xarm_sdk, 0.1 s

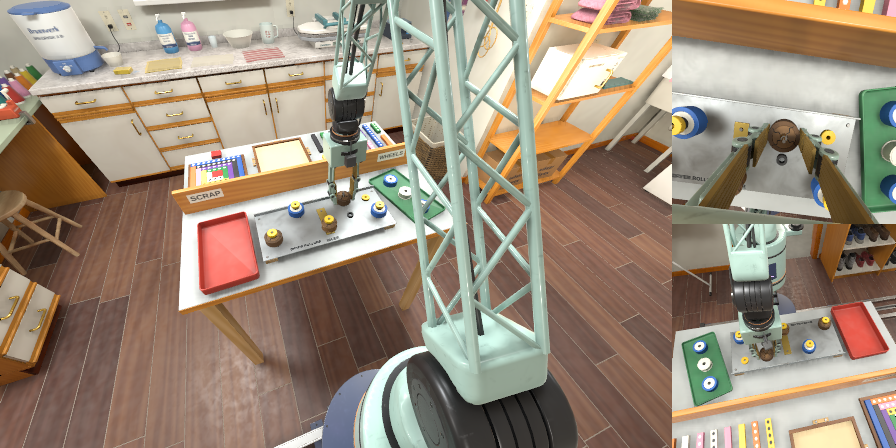R 705 -75 48, 0 0 -100, 0 -100 0, 57. Camera 53 184 707, 61 -22 -76, -33 -94 0
arm.set_servo_cartesian([705.2, -75.4, 47.6, -179.9, 0.2, 0.1])
arm.set_gripper_position(274)

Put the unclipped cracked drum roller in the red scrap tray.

arm.set_servo_cartesian([705.2, -75.4, 51.5, -179.9, 0.2, 0.1])
arm.set_gripper_position(201)
